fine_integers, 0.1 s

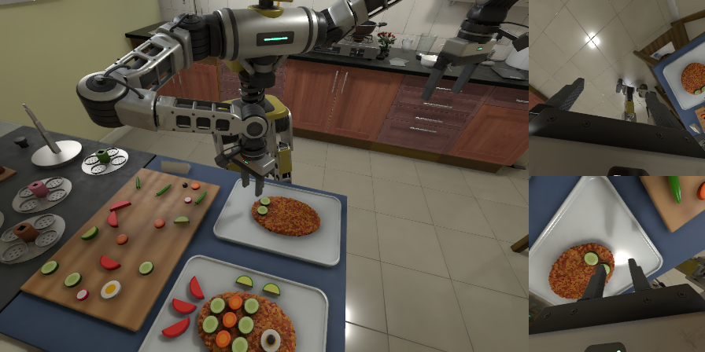R 352 -171 880, 0 0 -100, -93 -38 0, 40. L 439 322 1122, 0 0 -100, 0 -100 0, 110. Base. Camera 776 -356 1357, -65 34 -68, 42 90 5
35207,-17063,87976,-26087,17498,-32,4044,43940,32177,112208,31411,4,-1,11000,0,0,0

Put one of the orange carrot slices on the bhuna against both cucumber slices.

31809,-20700,88375,-25551,18274,28,4044,43923,32156,112218,31417,4,3,11000,-5,5,2
